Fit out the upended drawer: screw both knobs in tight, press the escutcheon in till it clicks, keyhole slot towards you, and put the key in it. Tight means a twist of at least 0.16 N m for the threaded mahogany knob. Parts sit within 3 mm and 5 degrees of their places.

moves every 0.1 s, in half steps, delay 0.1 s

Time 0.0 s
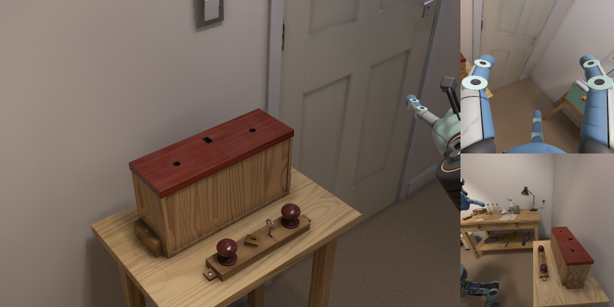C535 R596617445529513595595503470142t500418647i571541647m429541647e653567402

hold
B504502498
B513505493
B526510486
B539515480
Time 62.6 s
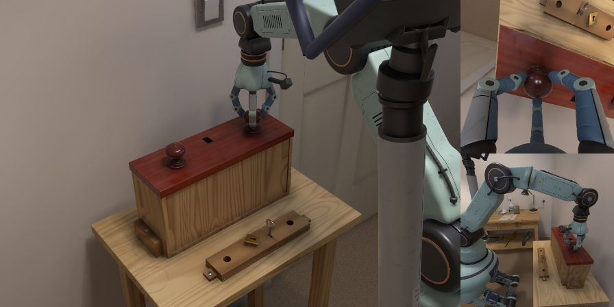C535 R513676539500600500403500475040t500473645i525514645m476514645e555594466

R500494500500608500500
R500494500500610500500
R500494500500610500500
R498494501502610499500
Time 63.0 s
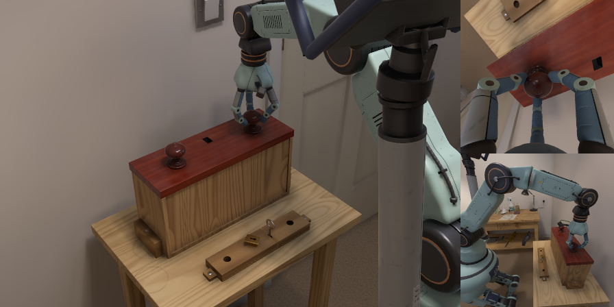C535 R513676539500600500422500562040t500473645i525514645m476514645e555594466

R498494501502610499500
R498494501500610500500
R499494503501610502500
R501494502501608502500i465482477
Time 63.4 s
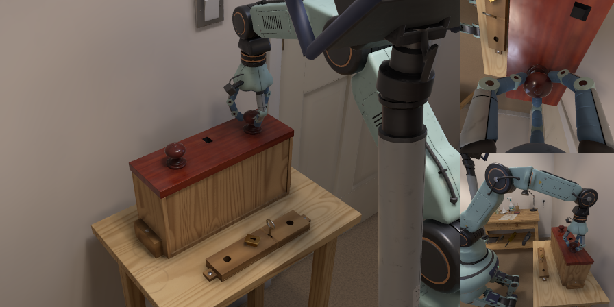C535 R512677539500600500493500600040t500473645i525513645m476514645e555594466

R501494502500610500500
R499494503500610500500
R501494502502606499500
R501494502502588499500
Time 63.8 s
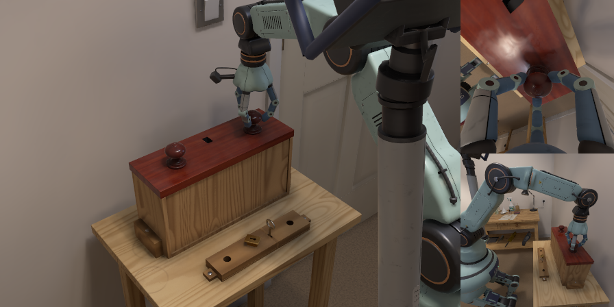C535 R512677539500600500560500580040t500473645i525514645m476514645e555594466

R501494502500568500500
R502494504500558500500
R502494504500556500500
R503494501502554499500
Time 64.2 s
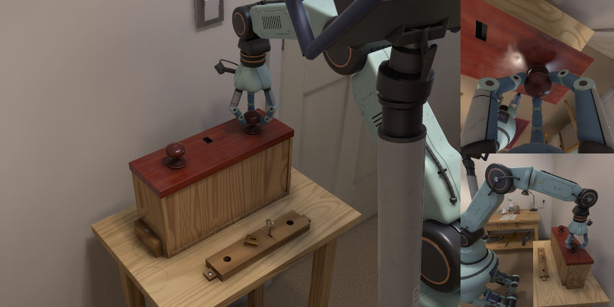C535 R512677539500600499590500543040t500473645i525514645m476514645e555594466

R503494501502554499500
R502494504500556500500i464483477m533480477
R502494504500554500500
R503494503502542499500
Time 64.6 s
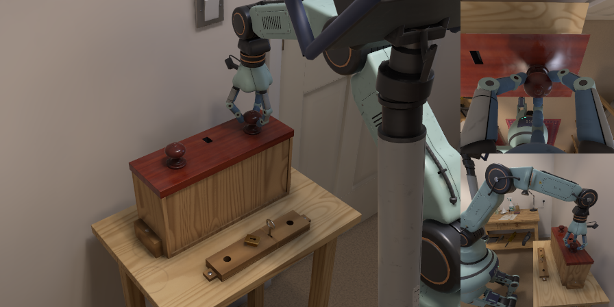C535 R512677539500600500600500501040t500473645i526512645m477515645e555594466

R500500500500500500500i463484477m532479478
Ri461486477m531477478
hold
hold
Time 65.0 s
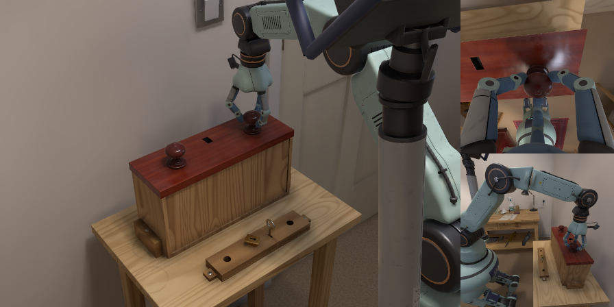C535 R512677539500600500600500505040t500473645i526513645m476515645e555594466

hold
Rt500525487i465483478m531479479
Rt500513495i481492492m516489492
Rt500499500i500500501m500500501
R500498500t500498500i502501500m498501500
Rt500496500i503502500m497502500
Rt500492500i506505500m493504500
Rt500491500i507505500m492504500
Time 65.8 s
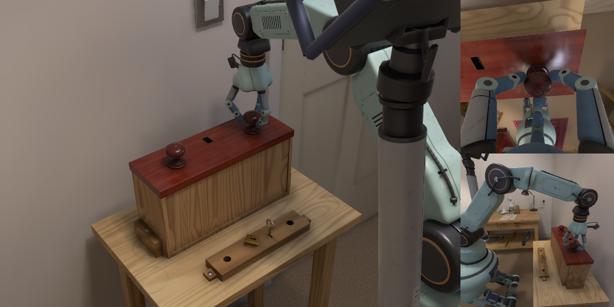C535 R512677539500600500600500504050t500468646i530516646m472517646e555594466

Rt500494501i504504501m494503501
hold
Rt500499501
R500498500
R502488499500486500500m500499500
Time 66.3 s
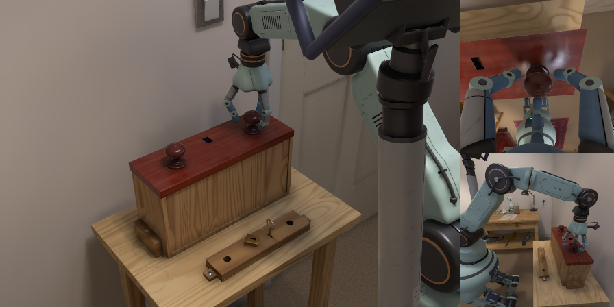C535 R512677539500600499600500504063t500461647i534520647m466520647e555594466

R502472499500462500500t500501500i499499500m501499500
R500458496501436502500t500505500i495497500m504497500
R500448491501416502500t500505500m505497500
R504456474505410502500t500505500i495497500m505497500
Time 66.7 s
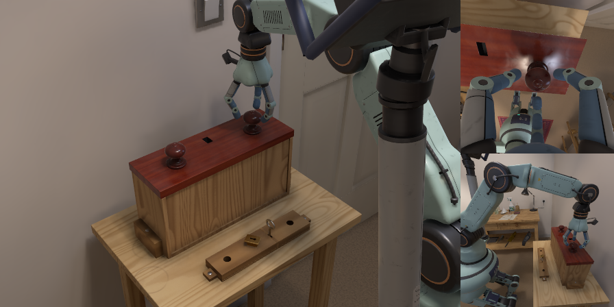C535 R512670538500600500592500539057t500464647i531518647m468518647e556591464

R506476454511410506500t500505500i495497500m505497500
R507490438514410507500t500502499i498499499m502499499
R510496432516412506500t500511497i486492495m514492495
R510500432519414503500t500502499i497498499m502499499
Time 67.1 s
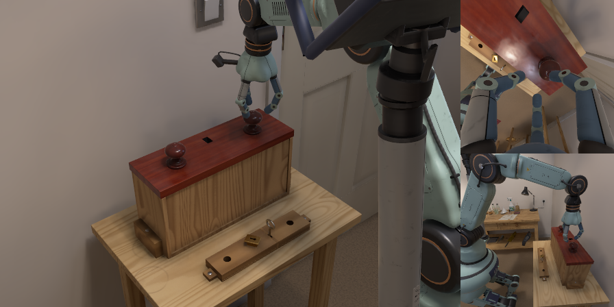C535 R514665526492599508539495592041t500471646i524514645m475514645e563579450

R510500432520414500500t500509497i489493496m511494496
R510500432522412499500t500496502i505503503m495503503
R508500433523414497500i506503502
R508502433524414494500
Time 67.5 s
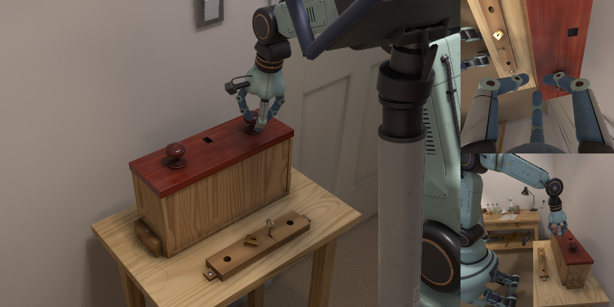C535 R515665512485597518475479594037t500472646i522513646m477513646e571571434

R508504435525414493500
R508508440529414492500
R506512445530418489500
R504520450531418486500
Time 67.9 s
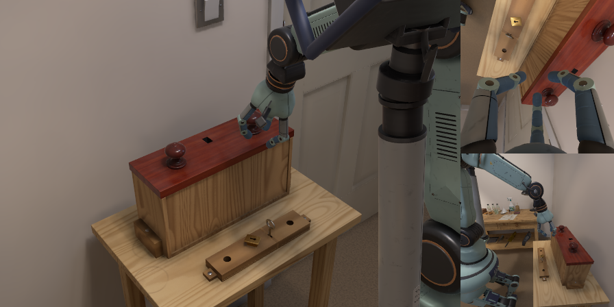C535 R517666498477594527423465554043t500471647i526514646m475515647e580567422

R502524455530418484500
R499530463525418478500
R497536469518418470500
R496544476511418467500
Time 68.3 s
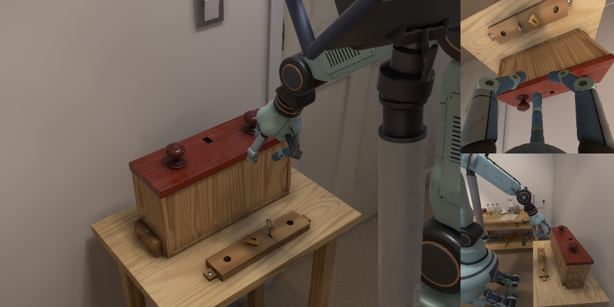C535 R517672491473592530404472500043t500471647i526514646m475515647e582566419

R494548481507418466500
R492554486506418469500
R490560491504416470500
R489564494503414472500
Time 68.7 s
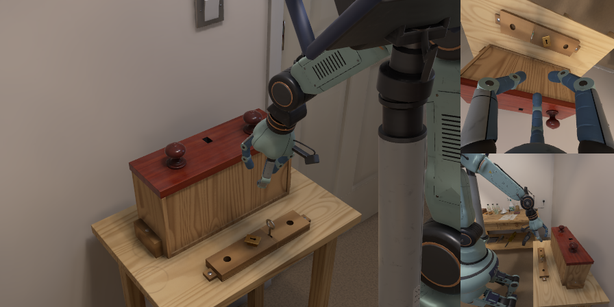C535 R515685486482597519424499435043t500471647i526514646m475515647e574568427

R489564496502414475500
R490564498501414478500
R490564498499414478500
R490566498496420480500
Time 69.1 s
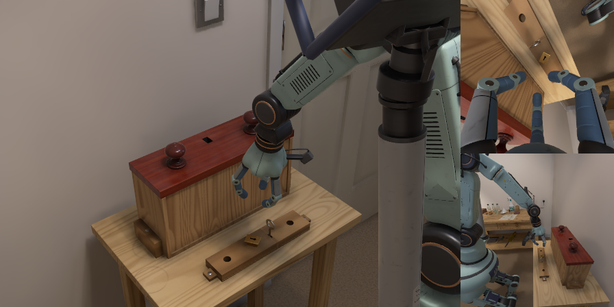C535 R513698485489599511473508404043t500471647i526514646m475515647e563574438

R490570498493428484500
R493570499490450487500
R497560499489480490500
R500540500493496494500
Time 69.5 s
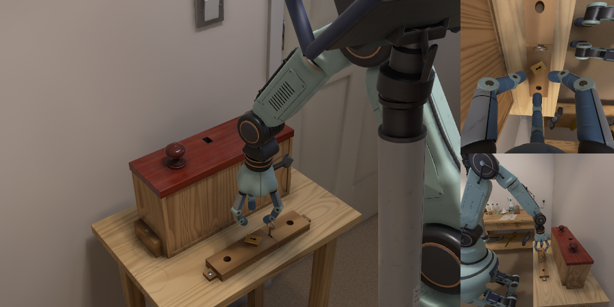C535 R512714484499600501518501402043t500471647i526514646m475515647e553583448

R500516500
R500502500500500500500
hold
R500500500
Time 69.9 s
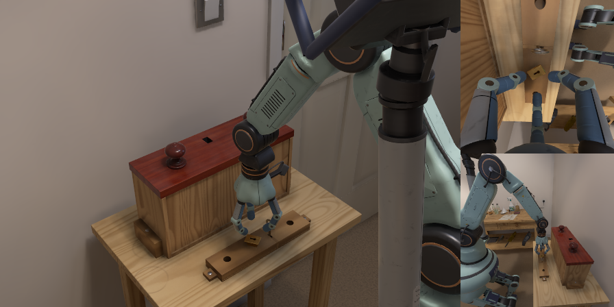C535 R512716484500600500519500402043t500471647i526514646m475515647e551584449

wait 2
R500502500
hold
R500502500
hold
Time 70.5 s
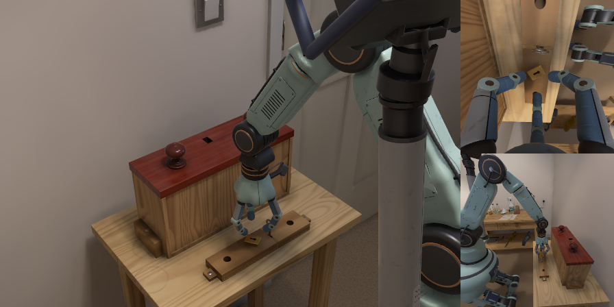C535 R512716484500600500518500402043t500471647i526514646m475515647e551584449

hold
R500518500
R500536500
R500542500
R500538500
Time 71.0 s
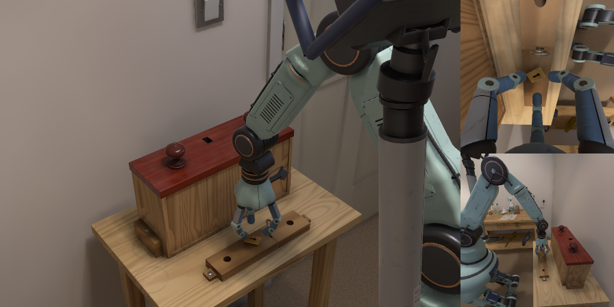C535 R512723484500600500518500402043t500471647i526514646m475515647e548587452

R500530500
R500522500
R500512500
hold
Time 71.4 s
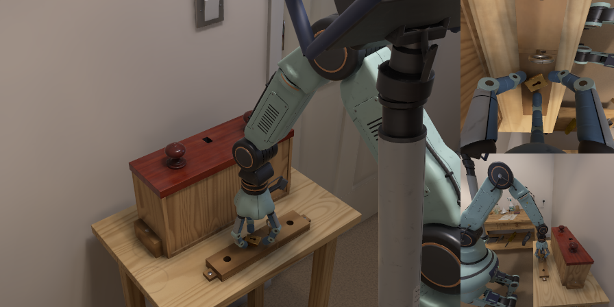C535 R512728484500600500518500402043t500471647i526514646m475515647e546590454

hold
Rt500506500i495498501m506496500
Rt500512500i490495501m511493500
Rt500513500i489494500m511494500
Rt500502499i497498498m504498498
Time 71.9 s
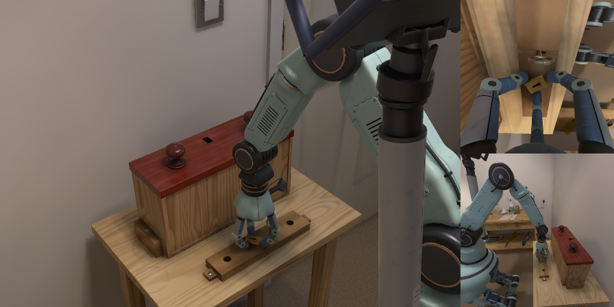C535 R512728484500600500518500402030t500478647i520512648m480511648e546590454

Rt500504497i495497496m507495495
Ri494496496m508494495
Rt500504498i496498498m505496497
hold
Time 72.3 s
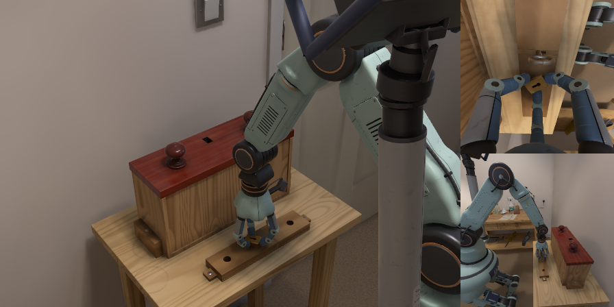C535 R512728484500600500518500402028t500478647i519511646m482511647e546590454

hold
R500482500502504499500
R500462500503512501500
R501442497506538508500
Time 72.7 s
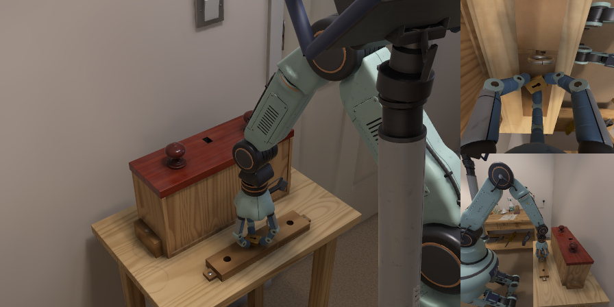C535 R512725485500600501516501401028t500478646i519511646m481511646e548588452

R504428498508564514500
R505418498507576516500t500505498m505495498
R505412496506582519500i495498498m505494497
R503412497503584523500t500506498i494497498m506494497
